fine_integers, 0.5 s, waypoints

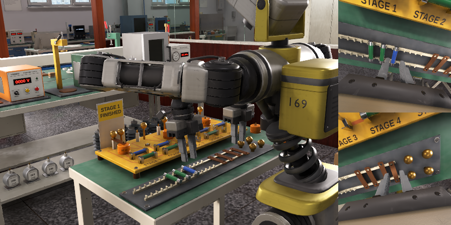R 269 -137 52, 0 0 -100, -6 -100 0, 28. L 269 108 61, -17 0 -99, 0 -100 0, 27. Base. Camera -460 820 483, 73 -63 -27, -66 -75 -3
26896,-13701,5240,31383,-1010,-24,2756,26926,10784,6070,31304,18,-2620,2694,0,0,0

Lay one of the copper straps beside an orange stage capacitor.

26526,-13601,4166,31400,165,-31,2756,26515,11013,4965,31299,94,-2681,2694,9,-5,1
